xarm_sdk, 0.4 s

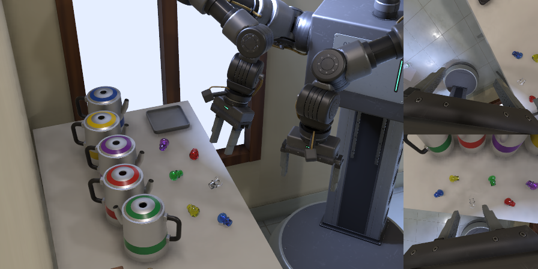R 460 -284 937, 31 -16 -94, -45 -89 0, 52. L 526 -28 971, 0 0 -100, 0 -100 0, 110. Camera 1614 251 1917, -71 -37 -60, -45 89 -1
right.set_servo_cartesian([460.4, -284.0, 937.2, -179.9, -20.2, -27.1])
right.set_gripper_position(402)
left.set_servo_cartesian([526.5, -28.1, 970.6, -180.0, 0.0, 0.0])
left.set_gripper_position(850)

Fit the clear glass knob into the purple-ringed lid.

right.set_servo_cartesian([460.2, -283.8, 896.2, -179.9, -20.2, -27.0])
left.set_servo_cartesian([526.7, -28.5, 929.6, -180.0, 0.0, 0.0])
